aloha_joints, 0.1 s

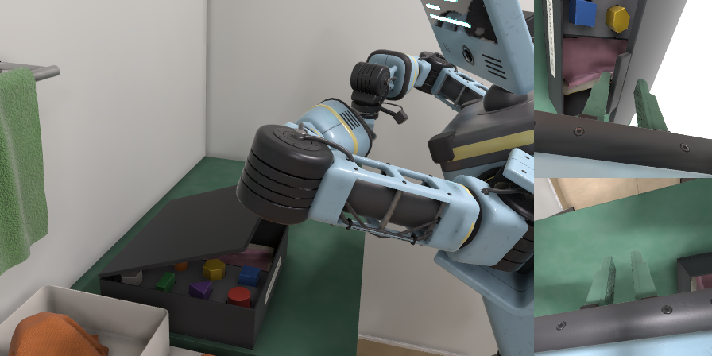R joints 134 37 -91 119 -74 91 -116, 410 -126 214, 0 1 -100, -31 95 1, 20. L joints 139 45 -101 137 64 -95 18, 469 201 219, 62 20 -76, 72 23 65, 29. Torso joints 394. Base. Camera 74 925 629, 45 -80 -40, -86 -51 6
[2.418, 0.778, -1.758, 2.383, 1.126, -1.665, 0.322, 0.27, 2.341, 0.641, -1.582, 2.072, -1.293, 1.595, -2.022, 0.18, 0.394, 0.000, 0.000, 0.000]

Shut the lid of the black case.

[2.378, 0.768, -1.780, 2.405, 1.086, -1.668, 0.362, 0.27, 2.341, 0.641, -1.583, 2.072, -1.293, 1.595, -2.022, 0.18, 0.394, 0.000, 0.000, 0.000]
